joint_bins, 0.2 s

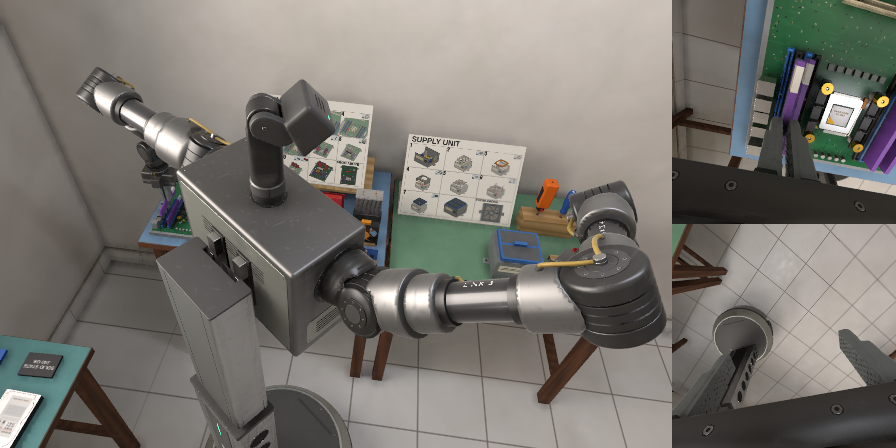R joints -15 130 15 114 -69 33 131, 400 -490 1321, 0 0 -100, 0 -100 0, 110. L joints 60 103 -119 92 -31 5 -61, 123 706 950, 0 0 -100, 63 -78 0, 5. Torso joints 930. Base. Camera -340 -548 2129, 50 47 -73, 72 -69 4

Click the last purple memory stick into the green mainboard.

129 128 128 128 128 128 128 255 126 120 116 120 142 131 131 1 128 128 128 128
